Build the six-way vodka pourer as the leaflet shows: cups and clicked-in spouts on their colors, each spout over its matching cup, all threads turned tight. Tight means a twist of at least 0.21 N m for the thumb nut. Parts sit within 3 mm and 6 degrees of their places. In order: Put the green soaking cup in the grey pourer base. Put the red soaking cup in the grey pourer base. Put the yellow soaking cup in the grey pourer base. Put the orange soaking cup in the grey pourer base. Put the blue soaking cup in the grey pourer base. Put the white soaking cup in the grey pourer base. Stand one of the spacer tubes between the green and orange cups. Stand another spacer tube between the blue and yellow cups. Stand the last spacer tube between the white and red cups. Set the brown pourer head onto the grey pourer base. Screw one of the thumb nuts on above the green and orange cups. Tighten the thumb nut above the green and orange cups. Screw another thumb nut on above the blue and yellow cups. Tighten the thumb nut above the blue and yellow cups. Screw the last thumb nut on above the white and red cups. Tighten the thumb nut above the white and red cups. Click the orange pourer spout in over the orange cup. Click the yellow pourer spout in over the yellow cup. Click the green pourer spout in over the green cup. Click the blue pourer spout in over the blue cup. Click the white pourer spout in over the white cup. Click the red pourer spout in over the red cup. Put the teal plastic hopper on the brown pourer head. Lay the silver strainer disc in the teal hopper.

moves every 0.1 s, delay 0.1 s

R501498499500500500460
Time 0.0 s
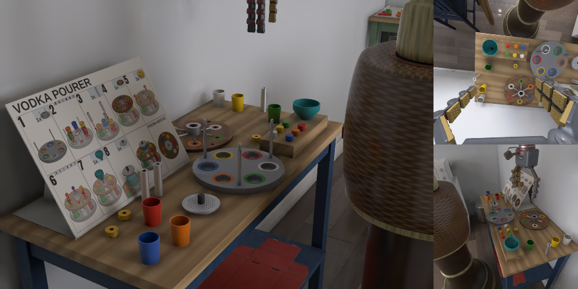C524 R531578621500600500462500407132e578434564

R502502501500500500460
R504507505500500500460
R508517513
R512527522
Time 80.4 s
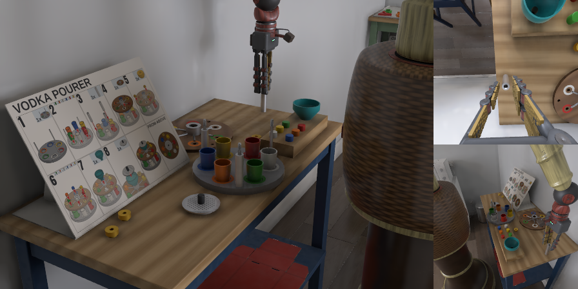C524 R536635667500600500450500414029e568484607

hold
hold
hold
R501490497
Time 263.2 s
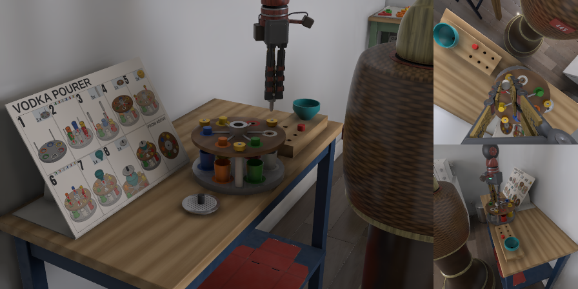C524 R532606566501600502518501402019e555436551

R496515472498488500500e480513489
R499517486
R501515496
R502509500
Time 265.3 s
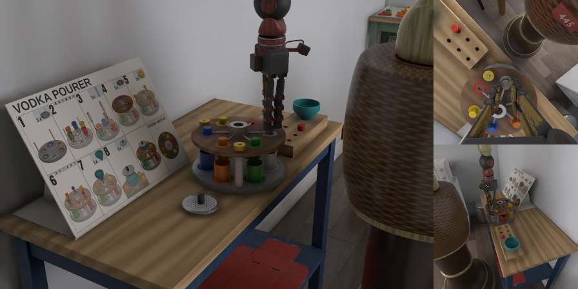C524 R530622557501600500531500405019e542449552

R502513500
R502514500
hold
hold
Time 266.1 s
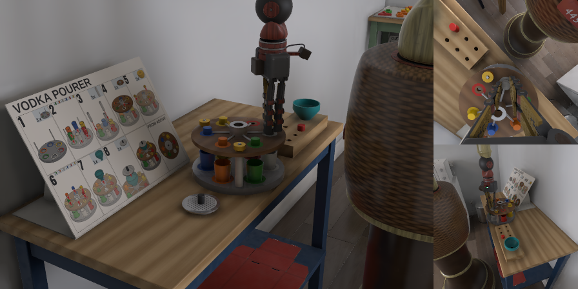C524 R530622557500600500530500405019e543450551

Re496499501
hold
hold
hold
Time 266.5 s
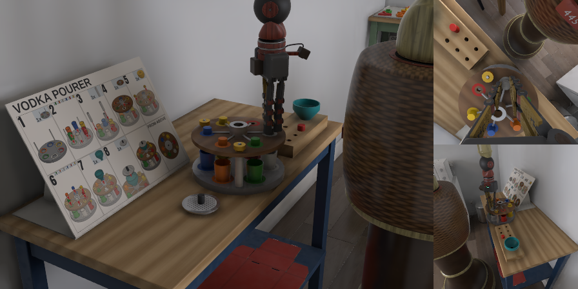C524 R530622557501600500530500405019e543450551

R501497501500499501511
R501498501
hold
hold
hold
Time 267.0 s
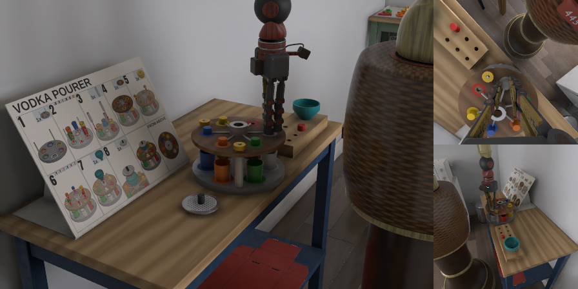C524 R530622557501600500531500405019e543450551

R502497500
R502491500
R502483501
R504477505
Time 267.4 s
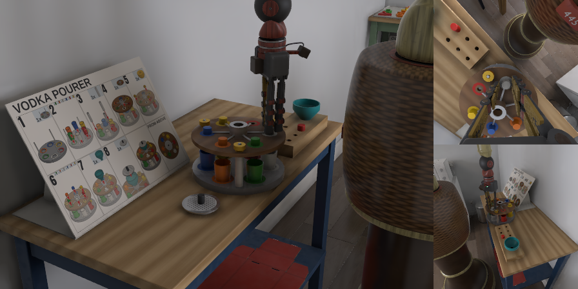C524 R530621557501600500531500405030e544448551

R508476511
R516482525
R522491538
R527501547
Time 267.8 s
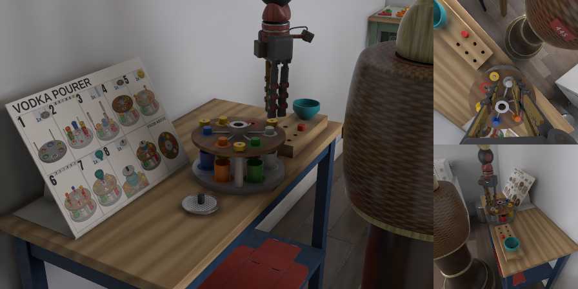C524 R534612564500600501531500405030e554440556

R528507549
R528511549
R527514547
R527518546
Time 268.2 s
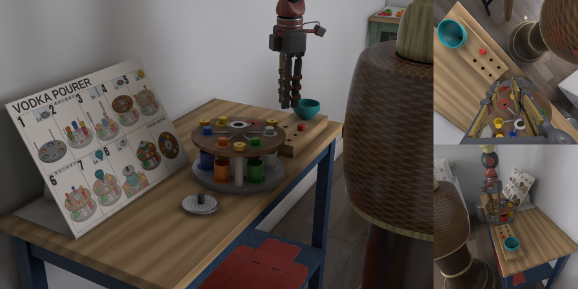C524 R545616584500600500531500405030e560445573

R525521544
R522525540
R519528533
R512525521
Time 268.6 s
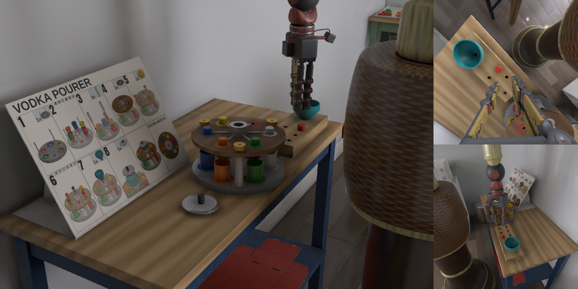C524 R555626601501600500531500405030e565455590

R505517509
R500507502
hold
R500499499
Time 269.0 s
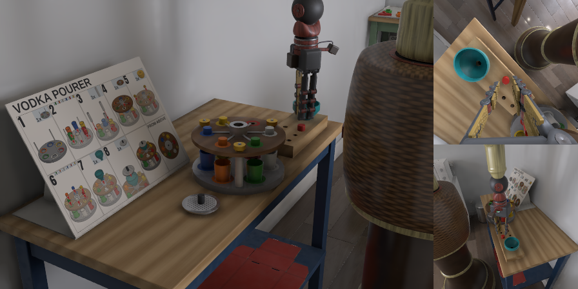C524 R558633606501600500531500405030e565460593

hold
R501499500
hold
R501502499
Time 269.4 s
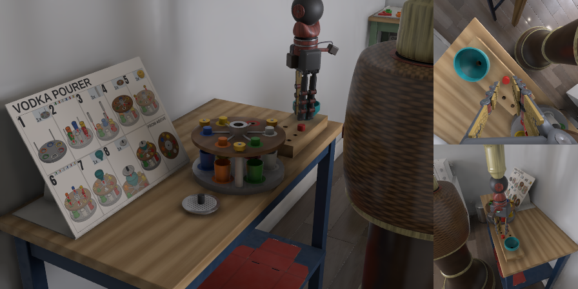C524 R558633606501600500531500405030e566460593

R501507499
R502513499
R501515499500501500483
R501513498
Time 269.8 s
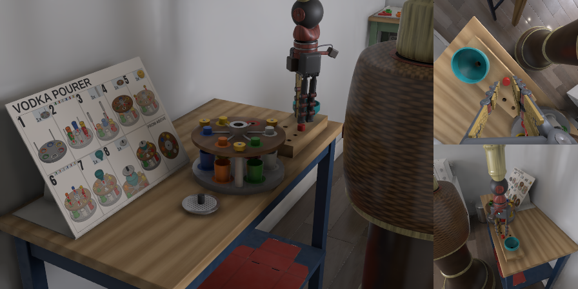C524 R558637606501600500531500405030e565465594

R500508499
hold
R501499499
hold
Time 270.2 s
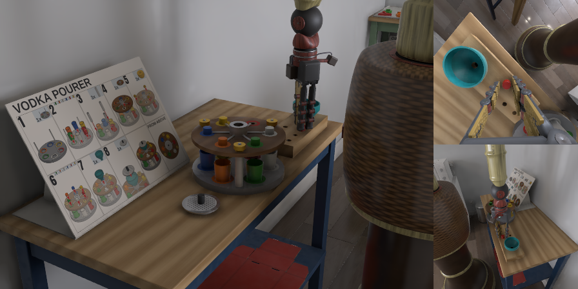C524 R558640606501600500531500405026e565467594

hold
hold
hold
hold
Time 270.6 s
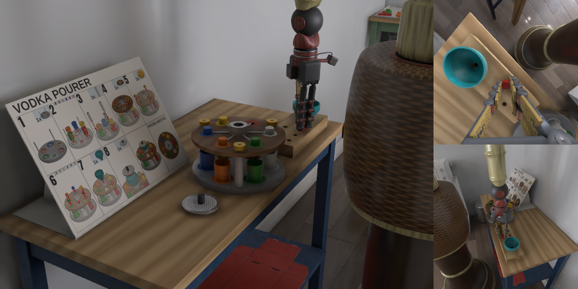C524 R558640606501600500531500405019e565467594

R500499499500500500490
R500497499
R500491499
R500482499501499500500
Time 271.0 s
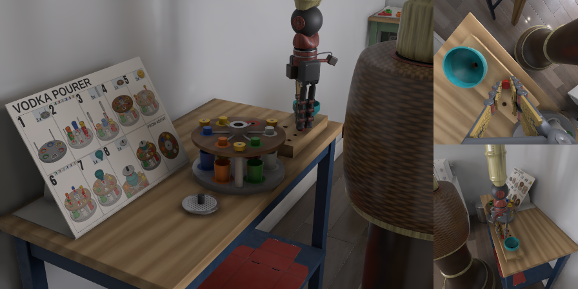C524 R558640606501600500531500405019e565466595

R499470498501497500500
R497461495500494500500
R489462488500488500500
R480469480500483500500
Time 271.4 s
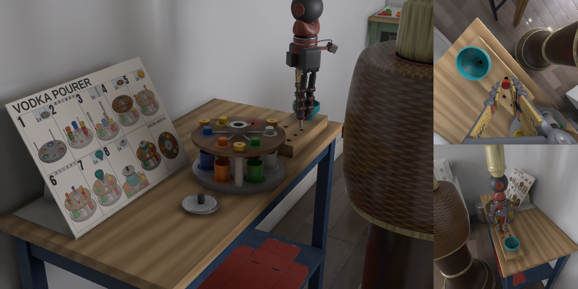C524 R557627605501600501536501407019e566453588

R474475475500480500500
R471478473499480500500
R471481473499479500500
R470483473499479500500
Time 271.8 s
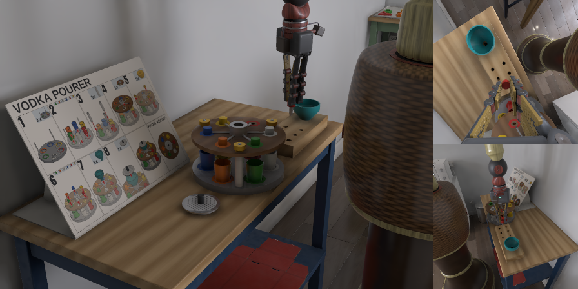C524 R546617595501600501560500420019e560446576

R470484473499479501500
R470486472499480501500
R469487471499480501500
R469490472500480500500
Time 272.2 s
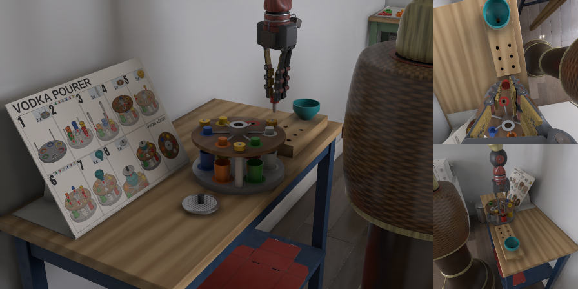C524 R533612584501600501581500441019e555441564

R471495474500481500500
R475500477499483500500
R485507486499489501500
R495512495499495501500
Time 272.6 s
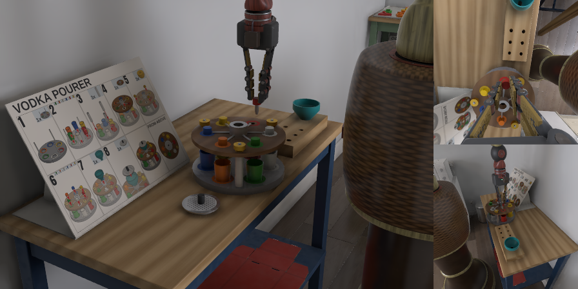C524 R521610574501600502593500464019e549442557

R501510500
hold
hold
hold
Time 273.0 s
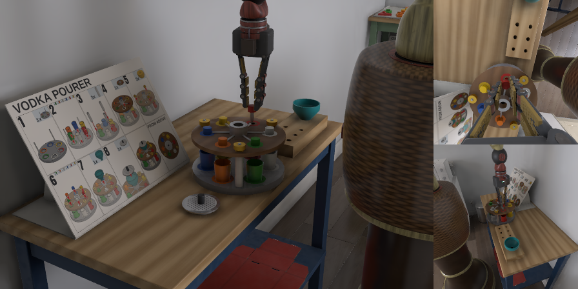C524 R520614574500600501594500466019e548444558

hold
hold
R502503500
R503509499
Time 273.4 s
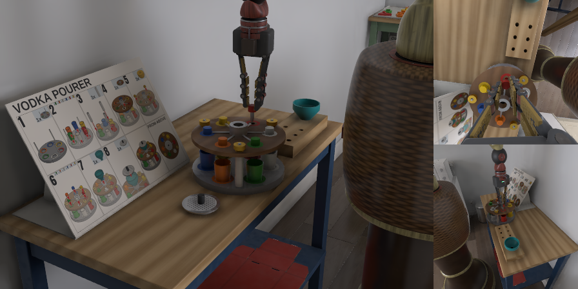C524 R520614574500600501594500466019e548444558

R503514499
R501515500
R501513500
R501511500
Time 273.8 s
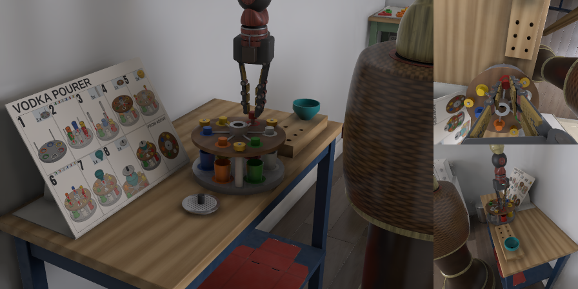C524 R521619573500600501594500466019e544449560

R502512499
R502513499
R502513499
hold
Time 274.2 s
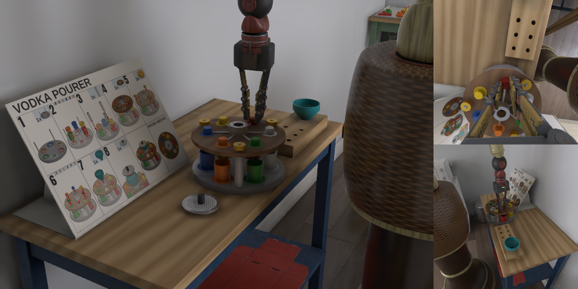C524 R521622574500600501594501466019e542451561

hold
R501505500
R501498500
R501497500
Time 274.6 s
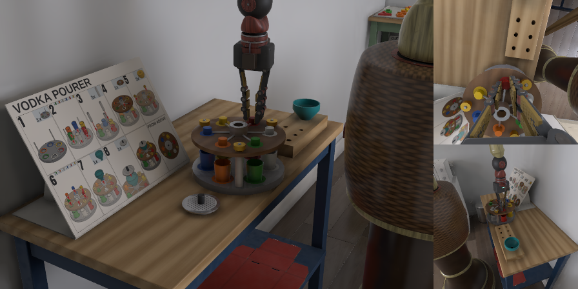C524 R521622573500600501594500466019e542452561

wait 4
R501497500500500500511
R501498500
hold
hold
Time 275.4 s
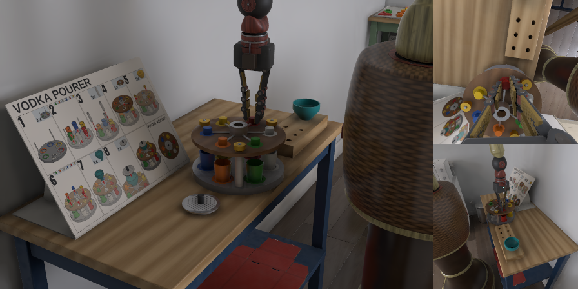C524 R521622573500600501594500466019e542451561

hold
R501497500
R501490500
R501482500500501500540
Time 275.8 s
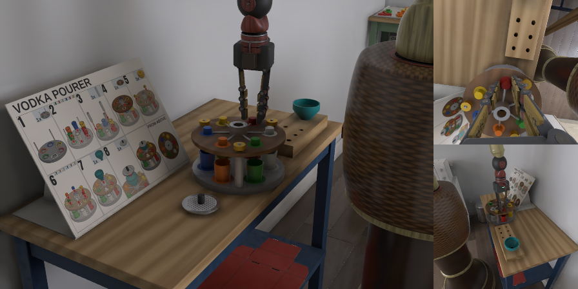C524 R521622574500600501594500466030e543450561

R504475503500503500540
R509474508500506500540
R517480519500512500540
R524489530500517500540
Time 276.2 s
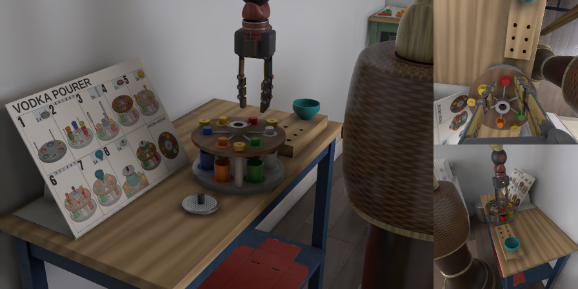C524 R522613575500600501592500462049e549444559

R529496536500520500536
R530500537500520500500
R530502536500520499500
R530504536500520499500
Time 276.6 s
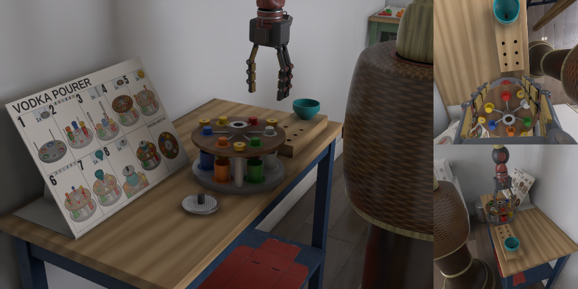C524 R534611590500600500577500437089e560442570

R530506536501520499500
R530507535501521500500
R529508535501521500500
R529509535501520499500
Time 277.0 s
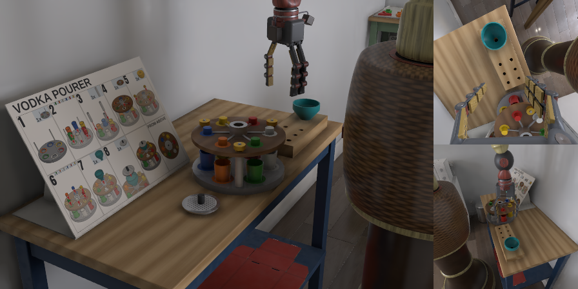C524 R545614604500600500559500419093e565445579

R529511535501520499500
R528512534501520499500
R527515532501520500500
R524517529501519500500
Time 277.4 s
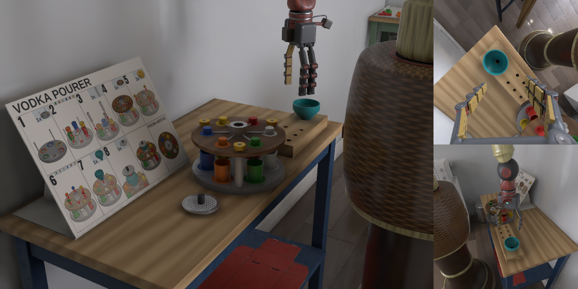C524 R556618619501600500533500406093e573450590

R518517520501514499500
R510514511501509499500
R504507503501505500500
hold
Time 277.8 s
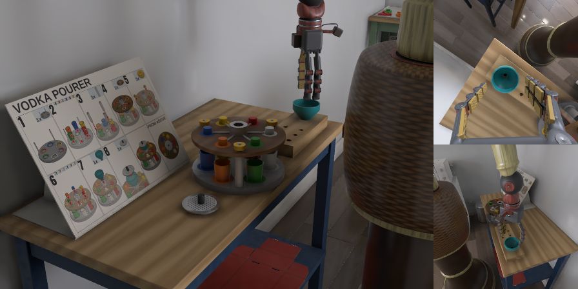C524 R564625628501600500512500401093e577456599

R500498499
hold
hold
hold
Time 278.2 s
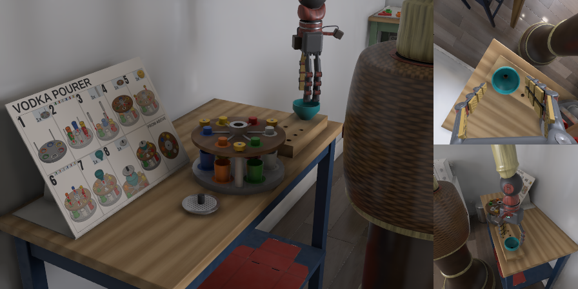C524 R564626628500600500510500401093e577457599

R500498498
hold
hold
hold
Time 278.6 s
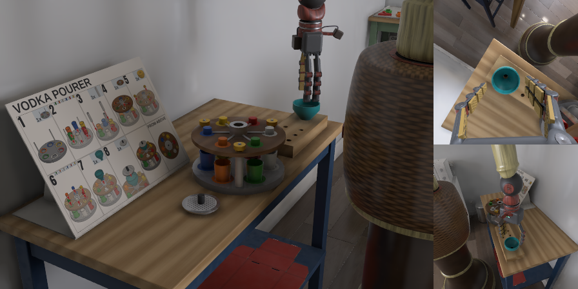C524 R564626628500600500510500401093e577457599

R501503498
R502508499
R502514499
R502517499500500500483
R501515498
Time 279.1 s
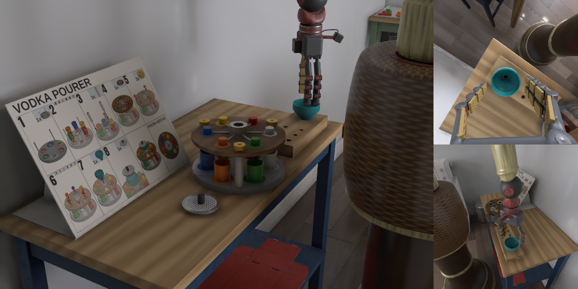C524 R564630628500600500510500401093e576460601

R500509499
hold
hold
hold
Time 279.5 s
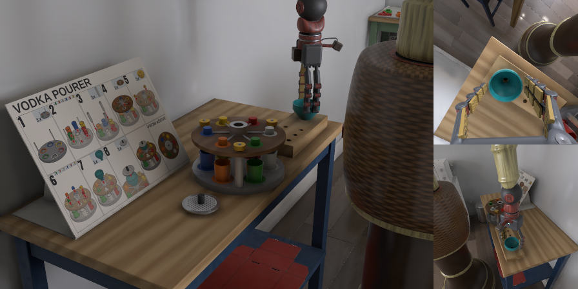C524 R564635628501600500510500401086e575464604

hold
R501499499500500500496
hold
hold
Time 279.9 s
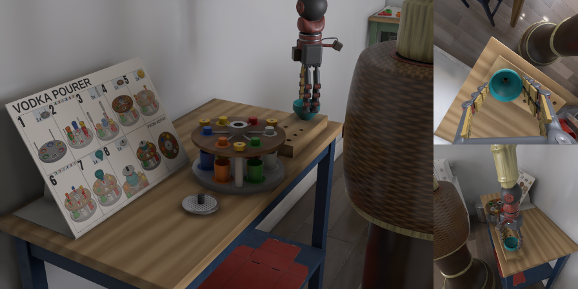C524 R564635628501600500510500401078e575464604

hold
R501491499
R500482498
R498471496
R495464490
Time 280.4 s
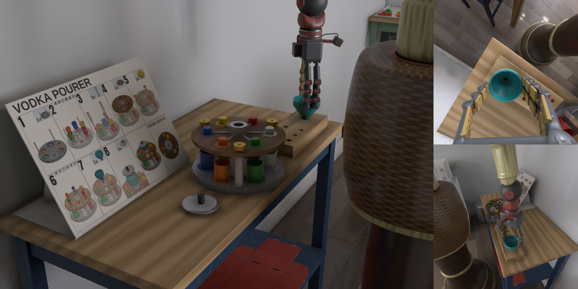C524 R564630628501600500510500401078e576461602

R486462480
R478466469
R472472461
R469475458
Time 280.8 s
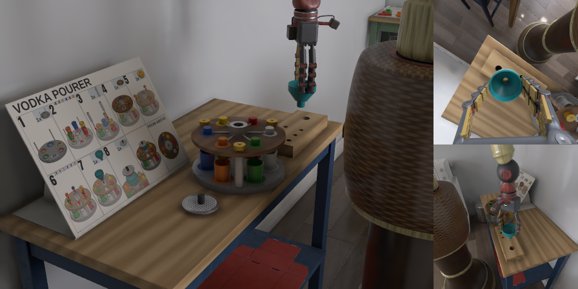C524 R557616619501600501510501401078e575449590

R469478457
R469480456
R469483456
R468484455
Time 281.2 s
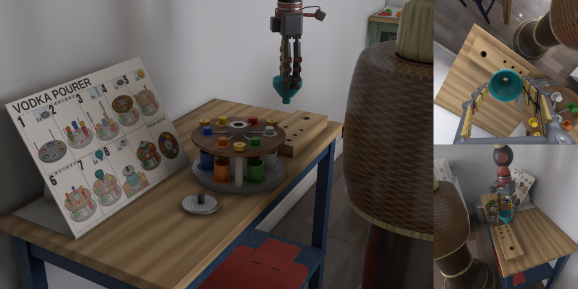C524 R544608601501600501510501401078e568441575

R467485455499500500500
R467486455
R467488455
R467489454
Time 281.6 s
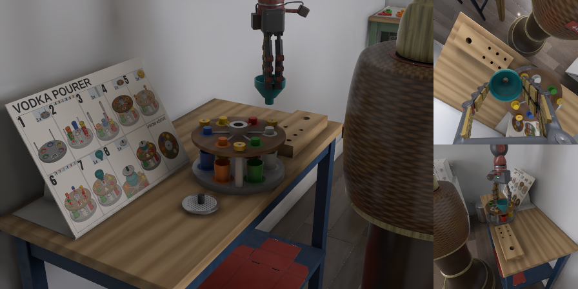C524 R530602583502600501510501401078e563436560

R467491455
R467494456
R470499460
R475504467
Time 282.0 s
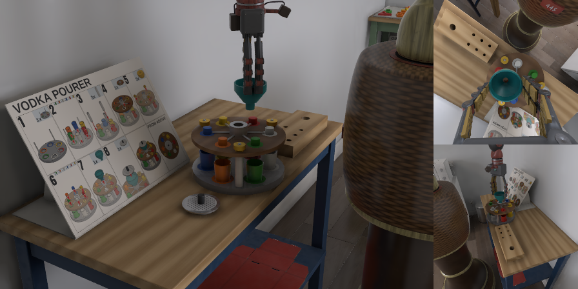C524 R517599564501600501510501401078e557435548

R485510480
R494512492
R500508499
hold
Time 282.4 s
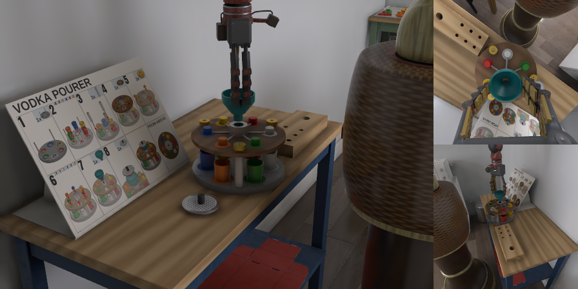C524 R511604557501600500510500401078e550438543

R502499500
hold
R501499500
hold
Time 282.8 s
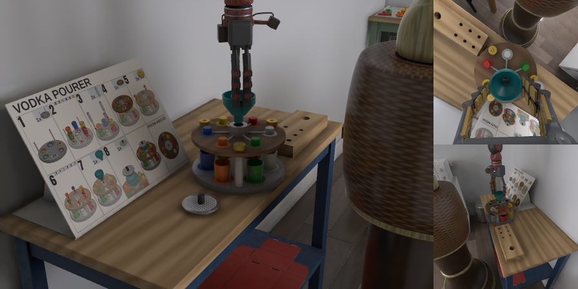C524 R511604557501600500510500401078e550438543

R501499502
hold
R502498502
hold
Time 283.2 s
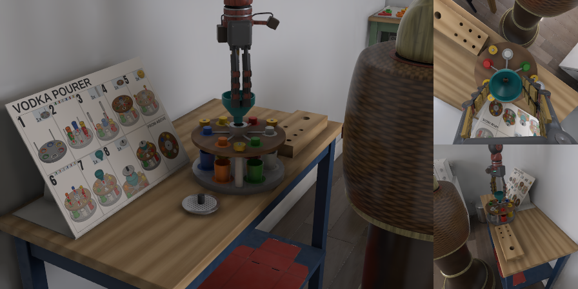C524 R511604557501600500510500401078e550438543

hold
hold
R501503500
R502507499
R502511499
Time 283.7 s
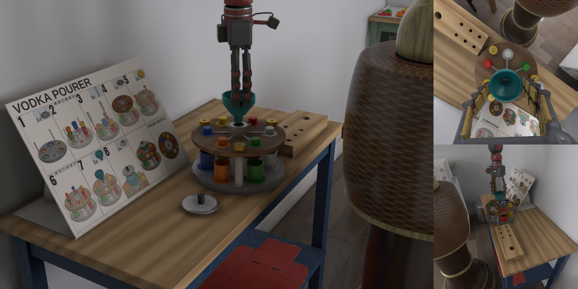C524 R511604557501600500510500401078e550439544

R501512500
R501511500
R502508500
hold
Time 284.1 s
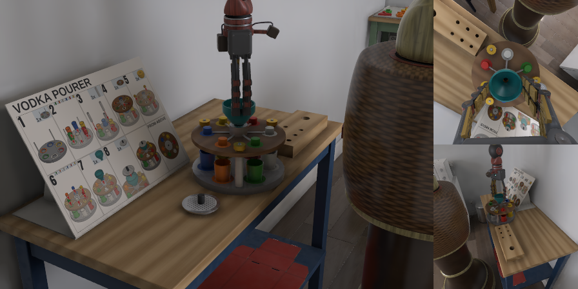C524 R511610557501600500510500401078e545443545

R502500501
hold
hold
R501499501500500500515
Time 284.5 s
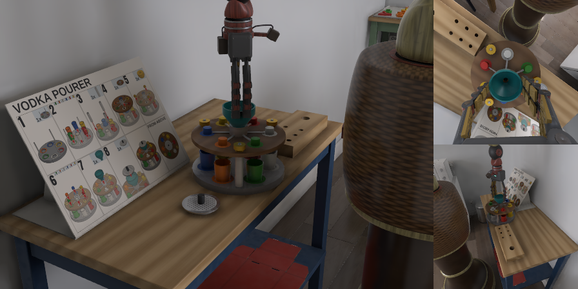C524 R511611557501600500510500401078e545443545

R501498500
hold
hold
hold
R502497501
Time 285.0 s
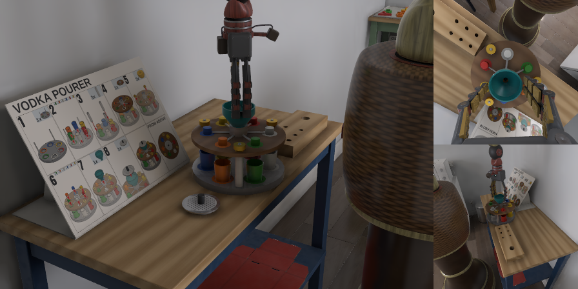C524 R511611557501600500510500401093e545443545

R502491501
R501484500500500500460
R499474498500500500460
R497469493500500500460
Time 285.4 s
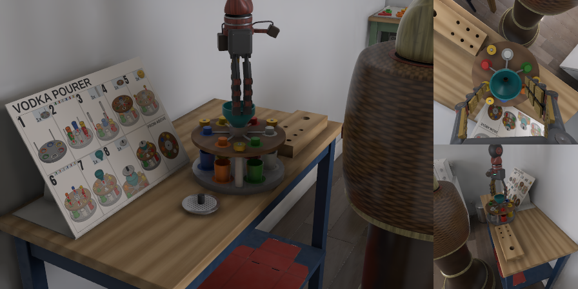C524 R511606557501600500510500401093e550439543

R490474479
R483485464
R476497454500500500460
R473505451500500500460
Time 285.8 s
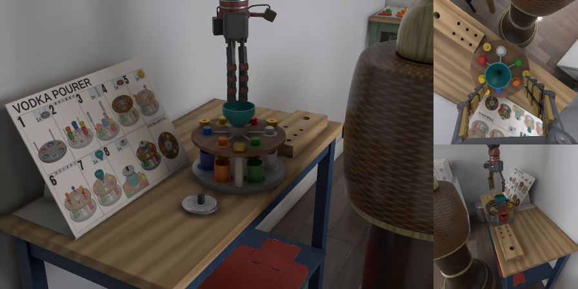C524 R507598549501600501510500401085e552435537

R474513451499500500460
R476519453499500500461
R479527458
R481535462499500501500
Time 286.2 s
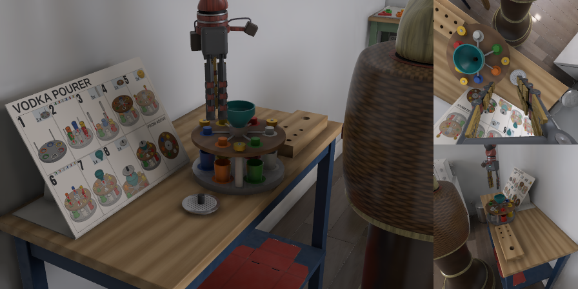C524 R495604526502600501510501401045e541443523

R486544470
R490550478
R496552489
R500550497
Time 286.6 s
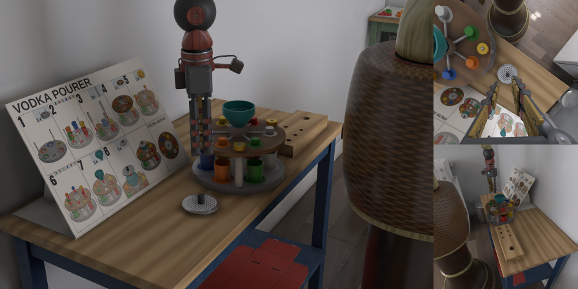C524 R489623514502600501511501401029e527459516

R502538501
R502524502
R501510501
hold
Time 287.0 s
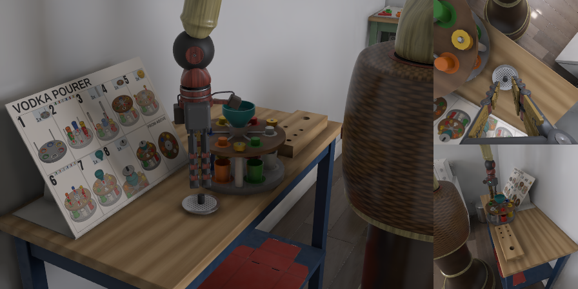C524 R489637514502600500510500401029e521468516

hold
hold
R503503502
R504509502
